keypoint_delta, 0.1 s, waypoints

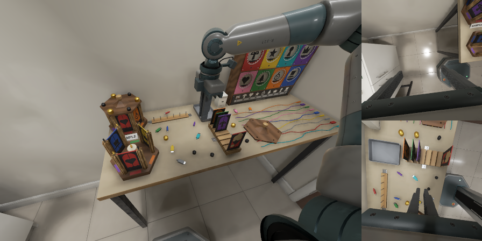R 94 340 410, -1 100 0, 27 0 -96, 13. L -625 231 157, 0 100 0, 96 0 28, 128. Base. Head -16 42. Camera 527, 0 67 74, 100 0 0

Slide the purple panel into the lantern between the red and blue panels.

R559510530502500500502500500 L500500500500500500500500500 B500500500 E502500
